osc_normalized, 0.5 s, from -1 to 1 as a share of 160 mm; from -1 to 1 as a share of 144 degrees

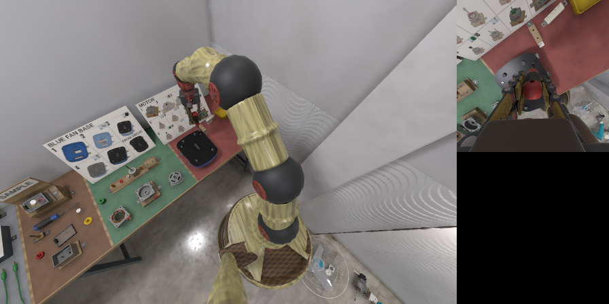R 672 154 1045, 1 0 -100, -14 -99 0, 30. Camera 41 172 1705, 47 -16 -87, -32 -95 0

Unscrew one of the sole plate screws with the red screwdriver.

[0.001, -0.030, 0.001, -0.002, -0.001, 0.445, 0.98]
